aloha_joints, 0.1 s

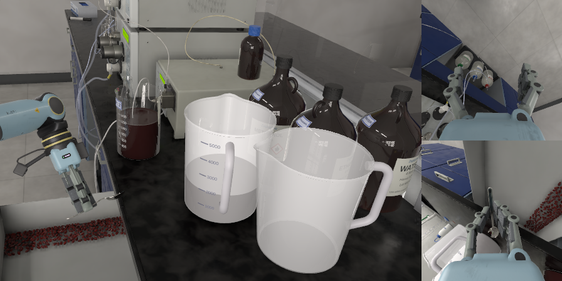R joints -17 26 97 -8 -91 40, 235 -513 844, -14 -56 -82, 52 66 -54, 7. L joints 48 0 47 0 -96 0, 615 241 984, 0 0 -100, 0 100 0, 104. Torso joints 617. Camera -345 -1029 1425, 82 33 -46, 42 -91 8
[0.841, 0.000, 0.829, 0.000, -1.667, 0.000, 1.00, -0.293, 0.449, 1.701, -0.145, -1.593, 0.705, 0.07, 0.617]

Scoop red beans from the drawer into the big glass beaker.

[0.841, 0.000, 0.829, 0.000, -1.667, 0.000, 1.00, -0.330, 0.415, 1.717, -0.233, -1.547, 0.558, 0.00, 0.617]
